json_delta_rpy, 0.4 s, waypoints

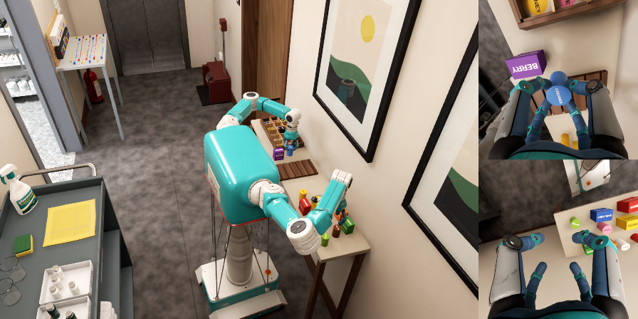R 263 -411 1130, 0 0 -100, 91 41 0, 59, tips 0 -36 123, 36 0 123, 0 36 123, -36 0 123. L 414 253 969, 0 -1 -100, 89 45 0, 32, tips 0 24 123, 22 0 123, 0 -22 123, -23 0 123. Base. Camera -431 -1201 2276, 26 72 -65, 94 -35 -1

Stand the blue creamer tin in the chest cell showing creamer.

{"right": {"thumb": {"thumb_x": 0.0, "thumb_y": 0.6, "thumb_z": -0.5}, "index": {"index_x": 0.3, "index_y": 0.0, "index_z": 0.1}, "middle": {"middle_x": 0.0, "middle_y": 0.3, "middle_z": 0.1}, "ring": {"ring_x": -0.3, "ring_y": 0.0, "ring_z": 0.1}}, "left": {"position": {"x": 48.8, "y": 143.2, "z": 0.4}, "rotation": {"roll": 0.1, "pitch": -0.3, "yaw": -1.8}, "grip": 0.14, "thumb": {"thumb_x": 0.0, "thumb_y": -8.8, "thumb_z": -3.4}, "index": {"index_x": -13.2, "index_y": 0.0, "index_z": -5.3}, "middle": {"middle_x": 0.0, "middle_y": 13.5, "middle_z": -6.0}, "ring": {"ring_x": 12.7, "ring_y": 0.0, "ring_z": -5.0}}, "base": {"forward": 0.1, "left": 0.0, "turn_left": 0.0}}
